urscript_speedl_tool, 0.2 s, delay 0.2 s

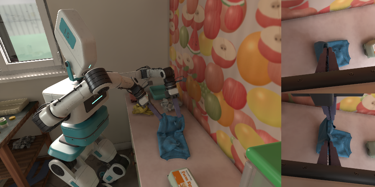R 72 544 817, 57 81 -11, 1 -14 -99, 4. L 186 543 821, 22 93 -30, 1 -31 -95, 4. Base. Camera 701, -3 43 90, 100 8 0

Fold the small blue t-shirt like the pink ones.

speedl(in_tool([0.000, -0.014, -0.002, 0.01, 0.00, -0.02]), a=5) # right
rq_move(255) # right
speedl(in_tool([0.002, -0.017, -0.003, 0.01, 0.01, -0.03]), a=5) # left
rq_move(243) # left
set_base([0.000, 0.000, 0.00])
